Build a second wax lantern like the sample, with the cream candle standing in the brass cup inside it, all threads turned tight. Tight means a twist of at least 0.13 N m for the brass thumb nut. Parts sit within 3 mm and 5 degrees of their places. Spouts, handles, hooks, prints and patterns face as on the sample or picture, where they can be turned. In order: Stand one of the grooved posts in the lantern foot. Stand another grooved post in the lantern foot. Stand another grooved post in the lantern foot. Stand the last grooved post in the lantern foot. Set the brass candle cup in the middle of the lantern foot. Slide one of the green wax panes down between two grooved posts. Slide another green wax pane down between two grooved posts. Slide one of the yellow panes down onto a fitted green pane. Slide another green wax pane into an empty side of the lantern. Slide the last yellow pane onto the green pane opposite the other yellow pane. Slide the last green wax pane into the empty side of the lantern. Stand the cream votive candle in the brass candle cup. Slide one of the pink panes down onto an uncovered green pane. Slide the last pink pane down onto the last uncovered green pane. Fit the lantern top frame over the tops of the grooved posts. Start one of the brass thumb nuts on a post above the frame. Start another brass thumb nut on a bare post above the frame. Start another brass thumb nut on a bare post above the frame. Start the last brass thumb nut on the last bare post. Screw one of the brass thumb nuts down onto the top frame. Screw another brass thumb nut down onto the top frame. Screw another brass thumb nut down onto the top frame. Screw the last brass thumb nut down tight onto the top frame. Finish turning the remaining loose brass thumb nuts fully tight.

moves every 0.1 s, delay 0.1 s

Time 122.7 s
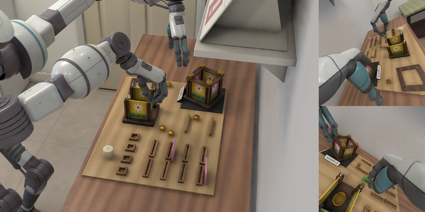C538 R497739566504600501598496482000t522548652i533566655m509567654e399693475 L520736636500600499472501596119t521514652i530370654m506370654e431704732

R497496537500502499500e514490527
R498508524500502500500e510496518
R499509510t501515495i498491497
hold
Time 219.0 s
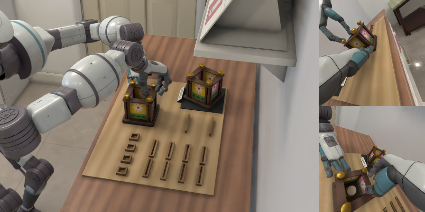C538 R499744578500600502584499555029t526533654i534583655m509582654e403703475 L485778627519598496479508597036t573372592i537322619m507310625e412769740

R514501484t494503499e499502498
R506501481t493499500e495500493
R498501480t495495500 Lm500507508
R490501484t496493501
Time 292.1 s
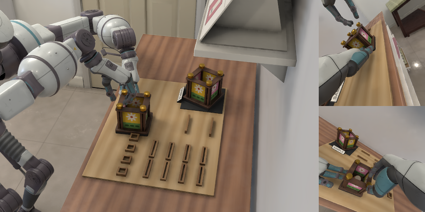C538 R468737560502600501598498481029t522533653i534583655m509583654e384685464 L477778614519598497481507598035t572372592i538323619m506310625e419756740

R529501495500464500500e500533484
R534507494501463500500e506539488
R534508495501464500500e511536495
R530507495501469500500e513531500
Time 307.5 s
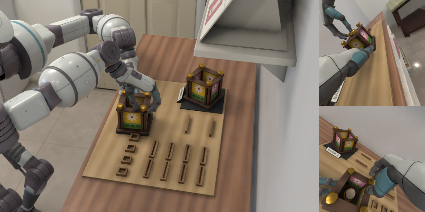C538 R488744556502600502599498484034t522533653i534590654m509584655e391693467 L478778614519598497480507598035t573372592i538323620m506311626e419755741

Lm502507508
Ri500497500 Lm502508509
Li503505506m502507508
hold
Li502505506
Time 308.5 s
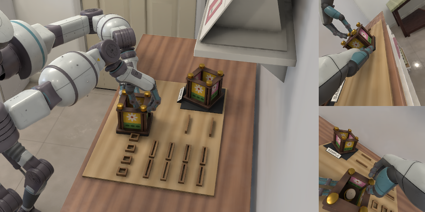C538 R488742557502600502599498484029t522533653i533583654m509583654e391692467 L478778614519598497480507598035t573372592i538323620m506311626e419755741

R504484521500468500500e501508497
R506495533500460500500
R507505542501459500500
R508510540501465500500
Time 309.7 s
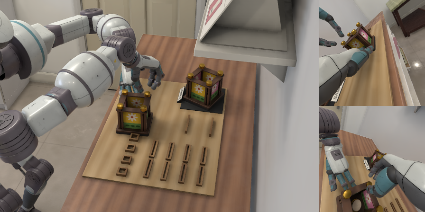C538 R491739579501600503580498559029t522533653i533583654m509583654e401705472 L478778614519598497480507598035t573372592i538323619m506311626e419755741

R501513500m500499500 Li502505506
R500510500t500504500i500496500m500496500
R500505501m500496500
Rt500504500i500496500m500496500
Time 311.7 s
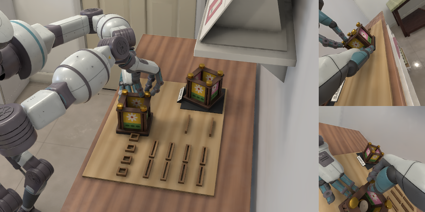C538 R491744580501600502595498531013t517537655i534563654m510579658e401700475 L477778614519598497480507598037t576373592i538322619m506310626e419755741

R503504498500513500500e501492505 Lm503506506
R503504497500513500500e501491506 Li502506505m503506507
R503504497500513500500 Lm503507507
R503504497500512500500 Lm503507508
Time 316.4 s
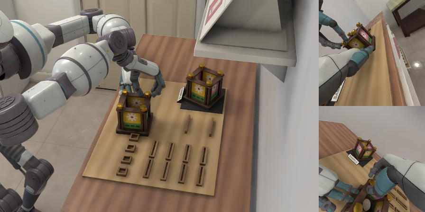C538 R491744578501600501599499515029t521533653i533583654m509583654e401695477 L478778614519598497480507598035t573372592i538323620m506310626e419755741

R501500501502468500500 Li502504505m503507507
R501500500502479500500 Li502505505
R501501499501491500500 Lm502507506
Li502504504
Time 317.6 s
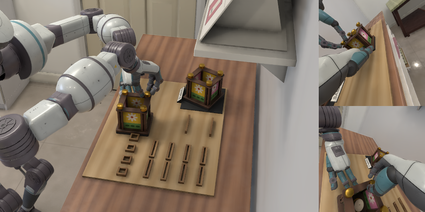C538 R491744579501600503580498560020t521537653i533577655m509578655e401708472 L478778614519598497480506598036t573372592i538322619m506310625e420755741

Ri500495500 Lm503508509
Ri500495500
R501501500501502500500i500495500e499496500
R501500500501505500500i500495500 Li502505506
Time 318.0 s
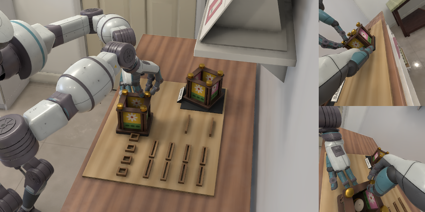C538 R491744579501600503580498560018t521537653i534571655m509579655e401708472 L478778614519598497480507598035t573372592i538323619m506310626e419755741

R501500500500508500500i500495500
R501501500499510500500t501508498i499497498m500495498
R502501500500511500500t502519495i498494496m499490496
R502500499500511500500t503527491i497490495m499486494
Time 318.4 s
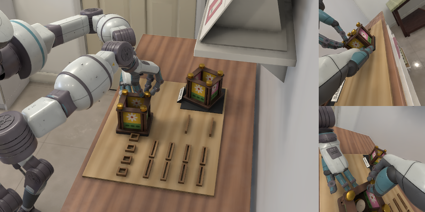C538 R491744579501600503586498550015t521537653i534566655m509579655e401704472 L478778614519598497480507598036t574373592i538323619m506310626e419755741

R502500499500512500500t504528491m499485494
R503501499500512500500t502502500i501501501m500497499e498487503
R503501498500512500500t503506500i501499501m500494499
R503500498500512500500t501505499i501503501m500497499
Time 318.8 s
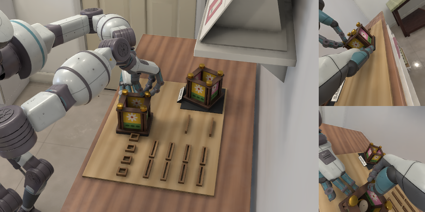C538 R491744579501600503593498535007t521542652i532562652m509577654e400700474 L478778614519598497480507598036t574372592i538322619m506310626e419755741

R502500499500512500500t502516495i499495498m499493497 Li502505505
R502501499499511500500t503526490i498491495m499488494
R502500499499511500500
R502500499500512500500i498492497m499486494
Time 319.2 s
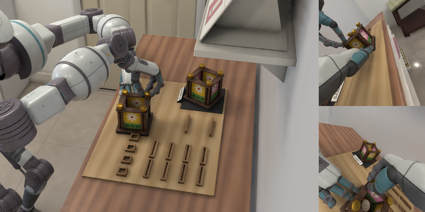C538 R491744579501600502598499519007t522543652i533563653m509577654e401696476 L478778614519598497480507598035t573372592i538323619m506310626e419755741

R502500498500512500500i498494498m499485494 Li502506505
R503500498499512500500e501488508
R503500498499510500500 Li502506506
R502500498500508500500 Li502506507
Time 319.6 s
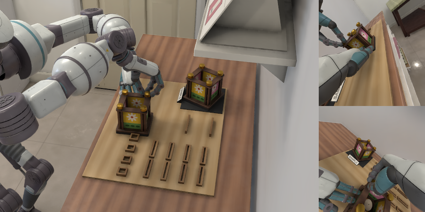C538 R491744579502600502600498502007t521543653i533561653m509579655e402693479 L478778614519598497480506598035t573372592i538323619m506310626e420754741

R502500497500506500500
hold
hold
Ri499496498m499482492
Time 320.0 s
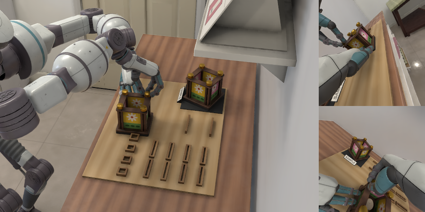C538 R491744579502600502600498494007t520542652i533561652m509579655e402691481 L478778614519598497480506598035t573372592i538323619m506310626e420755741

Rt504523492m499484493 Li502506507
Rt502511497i499498499m499493497
Rt499500500i499500500m499500500
Rt500499500i500501500
Rm500501500
Rt501500500i500501500
Rt501499500i500502500m500502500
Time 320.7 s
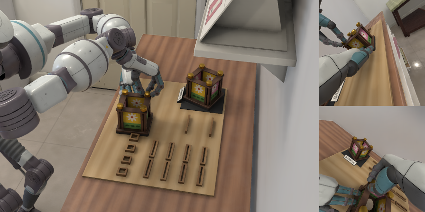C538 R491744579502600502600498494012t520540653i533563653m509582656e402691481 L478778614519598497480507598035t573372592i538323619m506310626e420755741

Rt501495499i501508500m500505499
Rt501492500i502520502m500506499 Lm503509509
Rt501495500i501520501m500503499
Ri499517501m500499500
Ri499504501
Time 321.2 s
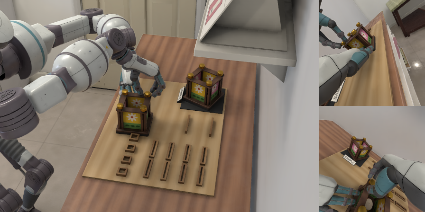C538 R491744579502600502600498493030t521533653i534580654m509587654e402691481 L478778614519598497480507598035t573372592i538323620m506311626e419755741

Ri500499501m500497500 Lm503507508
Rm500497500
Ri500498500
Li502505506
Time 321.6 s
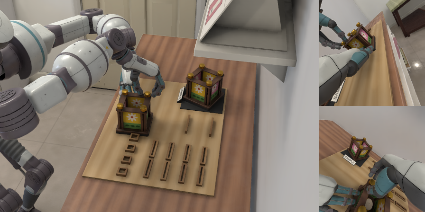C538 R491744579502600502600498494030t521533653i534584655m509584655e402691481 L478778614519598497480507598035t573372592i538323620m506311626e419755741

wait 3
Li502506506m503507507
hold
R501494500 Li502505505
R501485500500499500500
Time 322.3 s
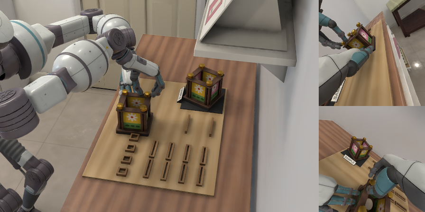C538 R491744579502600502600498494029t521533653i533583655m509583655e402691481 L478778614519598497480507598035t573372592i538323620m506311626e419755741

R494480501500489500500e492495492 Li502505505
R483481502500475500500e487503481
R469490503500466500500e484517470 Li502505505m502507508
R458503504501463500500e484527467
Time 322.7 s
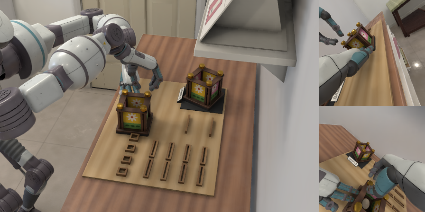C538 R488736580502600502599498511029t521533653i533583655m509583655e399690477 L478778614519598497481507598035t573372592i538323619m506310625e419755741

R459509505501468500500e487526473
R467508504501475501500e491522481
R481505503500485501500
R493503501500494501500
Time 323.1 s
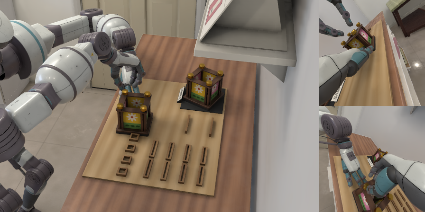C538 R472738581502600502584497554029t521533653i533583655m509583655e394699466 L478778614519598497480507598035t573372592i538323619m506310626e419755741

Li502505506m503507507
hold
hold
R501505500
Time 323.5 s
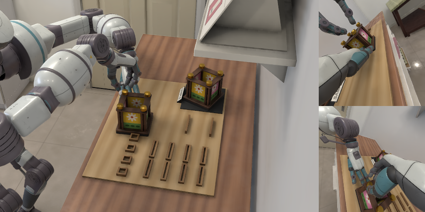C538 R470738582501600502581498559029t521533653i533583655m509583655e393701465 L478778614519598497480507598035t573372592i538323619m506310626e419755741

R502510500500499501500
R502514499
R502514499t500499500m500499500
R500510500t500503500i500496500m500495500
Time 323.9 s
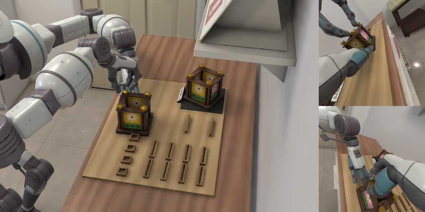C538 R470742582500600502581498559029t521533653i533583655m509583655e394703465 L478778614519598497480507598035t573372592i538323619m506310626e419755741

R499505502501500500500i500495500m500495500
Rt500504501i500495500m500495500
Rt500503501i500495500m500494500
Rt500504500i500495500m500499500
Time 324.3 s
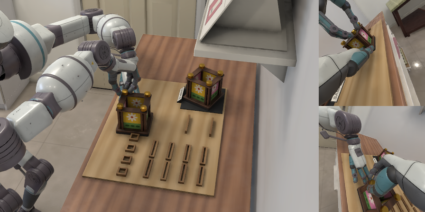C538 R470744582500600503581498559022t521536653i533578655m509578655e394705464 L478778614519598497480507598036t575373592i538323619m506310626e419755741

Rt500507499i500495500
R501502500500500500500t500504499i500495500
Rt500501500i500495500
R501502500500502500500i500494500
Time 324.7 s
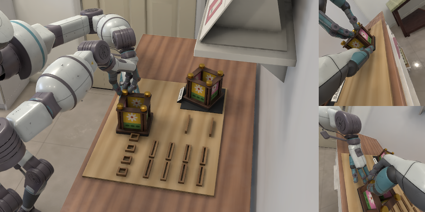C538 R469744582501600503581498559017t522538654i534572655m509578655e394705464 L478778614519598497480507598036t574373592i538323619m506310626e419755741

R502502500500505500500i500494500
R502502500500508500500t500509498i499497499m499495498e499491502
R502502499500510500500t501519495i498494497m499490497
R502502499500512500500t502528491i498490495m499485494
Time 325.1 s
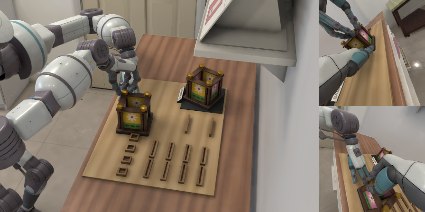C538 R469744582501600503584497554015t522537654i534566655m509579655e394703465 L478778614519598497480507598036t575373592i538323619m506310626e419755741

R503501499500512500500t502528491
R503501499500512501500
R503501499500512501500t500505500i500500501m500497500
R503501499500512501500t500508499m499494499e501488506
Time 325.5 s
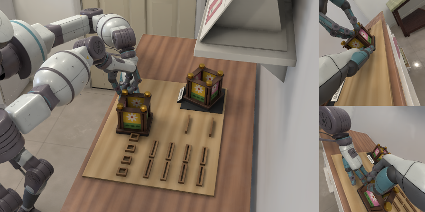C538 R470744582502600503592497538013t522539654i534564654m510579655e394699467 L477778614519598497480506598037t576373592i538323619m506310625e419754741

R503502498499513501500t500509499 Lm503507508
R503502498499513500500t500511499m499493499
R502502498500512500500t500509498i499499500m500497499
R502502498500512500500t500519494i498494498m500492497 Li501506505
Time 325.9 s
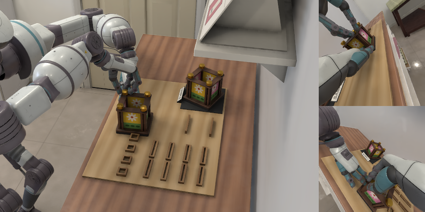C538 R470744582502600502598498521013t522538655i534565655m509578655e395694470 L477778614519598497480506598037t575373592i538322619m506310625e420754741

R503502498500512501500t502529490i497489495m499486494
R503502498500512501500t500510498i500499500m500495499e503487511
R502502498500512501500t500512498m500493499 Li501507507m503508508
R502502498500512501500
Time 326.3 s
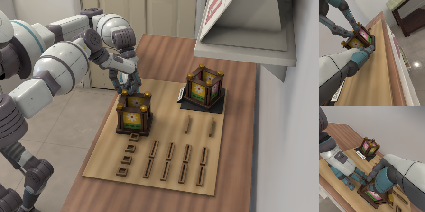C538 R470744583502600502600498504013t521538655i534564655m509579655e396690473 L478778614519598497480506598037t576373592i538323619m506310625e420754741

R502502497500513501500t501513498
R503502497499513501500m499491499
R503502497499513501500
R502502497500512501500t501516496i499498498m499493497
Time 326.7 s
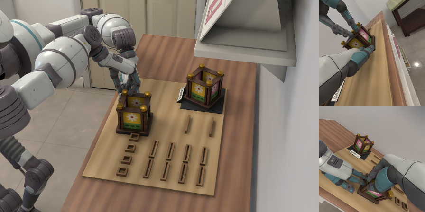C538 R470744582502600502599498486013t521539656i534564655m510579656e398686478 L477778614519598498480506598036t575373592i537323619m506310625e420754741

R502503497500512501500t502526492i498493497m499488495
R502502497500513500500t503535488i497489495m498484493
R502502497500513500500t504537487i497488495m498482493 Li502506508m503508509
R502502497500511501500i496487495e503492511
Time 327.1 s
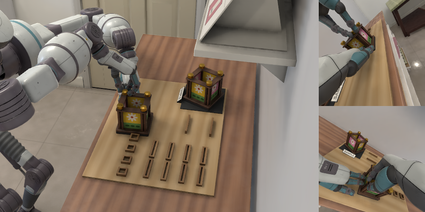C538 R471744582503600501595498469009t521541655i534563654m510578656e400684483 L478778614519598498480506598036t575373592i537323619m506310625e420754741

R504501496499509501500i498492497
R504502495499506500500i498494497 Li502506507
Ri498495497 Li502505506
Li502505505m503509509
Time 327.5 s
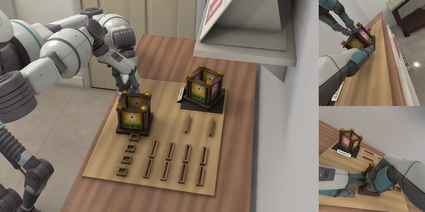C538 R470744583503600501590498457007t521542655i533558653m509583657e401681487 L477778614519598498480506598037t576373592i538322619m506310625e420754741

hold
Li502504505
Rt503530489i498497498m499481493 Li502506507
Rt502516494i500506501m500488495 Li502505506
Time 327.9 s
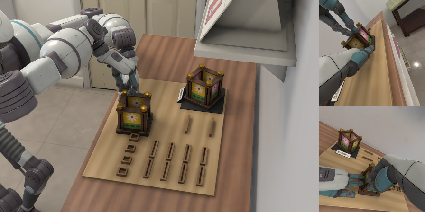C538 R470744583503600501590497457008t521543655i533558652m509583657e401681487 L477778614519598498480506598037t576373592i538322619m506310625e420754741

Rt501498497i502519502m500496497 Li502506506
Rt501491498i501518502m501500498 Lm503509510
Ri501519503 Li502505505
Ri501520505 Li502507506
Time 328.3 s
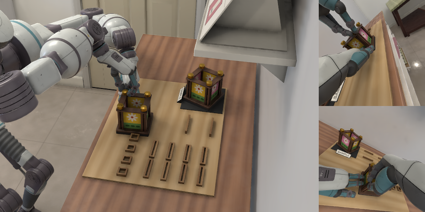C538 R470744583503600500590497457012t522540653i532562650m508584655e402681487 L477778614519598497480506598037t576373592i538322619m506310625e420754741

R501501498501500501500i500510502
hold
R501500501i500501500 Li501507507m503508508
hold
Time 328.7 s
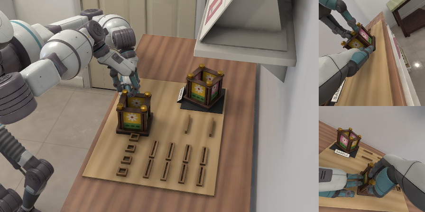C538 R471744581503600501590498456029t522534653i533583655m509583655e401681486 L478778614519598497480507598034t573372592i538324620m506311627e419755741

Lm503508508
hold
Li501507508
Lm503508507
R501500500500495500500 Li501507508
R500500499500484500500 Li501506506m503507507
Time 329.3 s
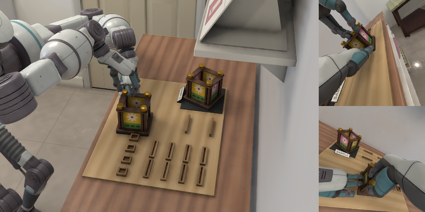C538 R471744582503600501590498456029t522533653i533582655m509583655e401681486 L478778614519598497480507598035t573372592i538324620m506311626e419755741

R500500498500472500500 Li501505506m503507508
R499500498500463500500e485523465
R500500499501457500500 Lm503509509
R500501500501455500500e486533466 Lm503508509
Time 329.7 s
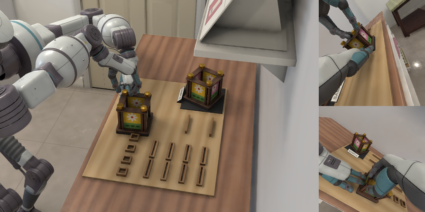C538 R470744581502600501600498492029t522533653i533582655m509583655e397687476 L478778614519598497481507598035t573372592i537323620m506311626e419755741

R500501500501458500500
R500500500501465500500
R501500500502475500500
R501501500502487500500 Li502505505
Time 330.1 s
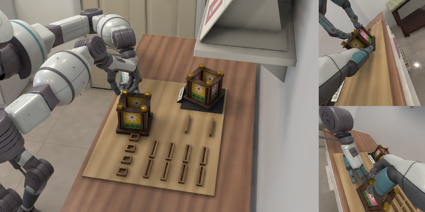C538 R470744582501600501587498550029t522533653i533582655m509583655e394700466 L477778614519598497481507598035t573372592i537323620m506311626e419755741

Lm503508508
hold
hold
R501502500500500501500t500502500i500497500m500497500
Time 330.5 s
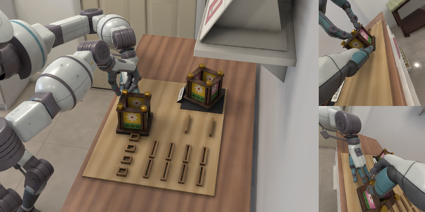C538 R470744582501600503580497559029t522533653i533582655m509583655e393704464 L478778614519598497481507598035t573372592i538323620m506311626e419755741

Rt500504500i500495500m500495500 Lm503507508
R501502501499501501500i500495500m500495500
Rt500503500i500494500m500495500
Rt500503501i500495500m500495500 Lm503507507
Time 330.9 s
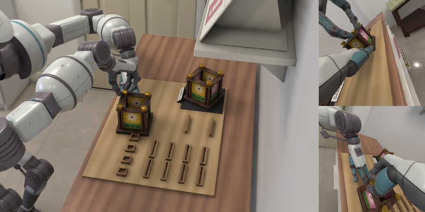C538 R470744582500600502581498559021t522537653i533578655m509578655e394704464 L478778614519598497481507598035t573372592i538323620m506310626e419755741

Rt500504500i500494500m500494500
Rt500506500i500494500m500493499
Rt500508500i500494500m499492499
R500502500500502500500t500508499i500494499m499491498
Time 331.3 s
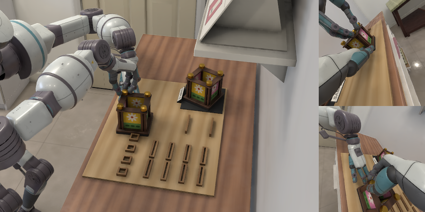C538 R470744582501600502581498559018t522536654i533571655m510578656e394704465 L478778614519598497481507598036t576373592i538323619m506310626e419755741

R501503500500505500500t500511499m499490498e499494501
R501503499500509501500t500512498i500496499m500489497e498489502
R501504499500511501500t500513498
R502504499500512501500t501515498m499488497
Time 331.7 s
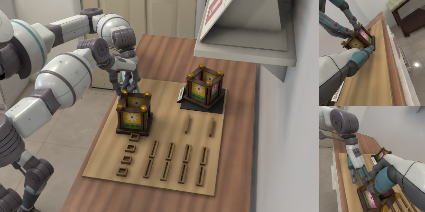C538 R470743582501600502585498553016t521536655i534567655m510578658e394701465 L477778614519598497480507598037t576373592i538323619m506310626e419755741

R501504499500512501500
R502504499500512500500m499487497
R502505498499512501500t503519496i499496499m498488495
R502505498499512501500t504530491i498492497m498482492
